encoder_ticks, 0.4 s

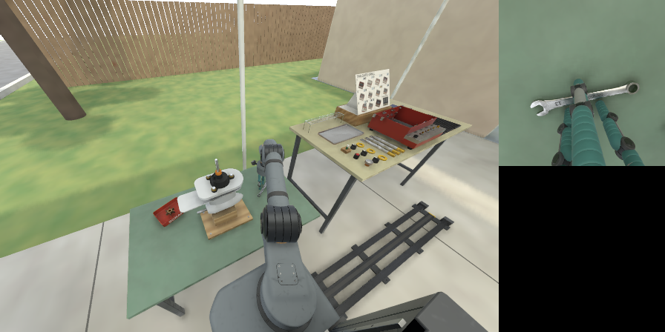R joints 25 2 76 55 -15 57 70, 635 -291 14, 0 0 -100, -92 39 0, 45. Torso joints 643. Base. Camera 14 131 864, 66 -34 -67, -45 -89 0
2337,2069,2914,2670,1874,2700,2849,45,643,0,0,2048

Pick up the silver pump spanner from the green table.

2335,2071,2907,2687,1880,2682,2855,0,643,0,0,2048
